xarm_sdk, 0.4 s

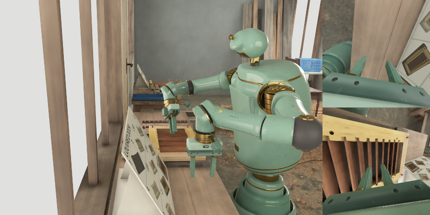R 454 -71 77, -8 57 -82, -23 79 57, 27. L 399 362 84, 0 0 -100, 100 1 0, 56. Base. Camera 598 1220 553, -6 -96 -27, -100 6 2
right.set_servo_cartesian([453.7, -70.7, 76.7, 145.0, 4.0, -166.8])
right.set_gripper_position(208)
left.set_servo_cartesian([399.1, 362.1, 83.7, -179.9, 0.0, 90.5])
left.set_gripper_position(432)
base.move(0.0, 0.0, 0.0)

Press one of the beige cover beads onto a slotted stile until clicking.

right.set_servo_cartesian([489.9, -66.0, 77.5, 152.8, 7.2, -149.7])
right.set_gripper_position(309)
left.set_servo_cartesian([399.0, 362.2, 83.7, -180.0, 0.0, 90.5])
base.move(0.0, -0.1, 0.0)
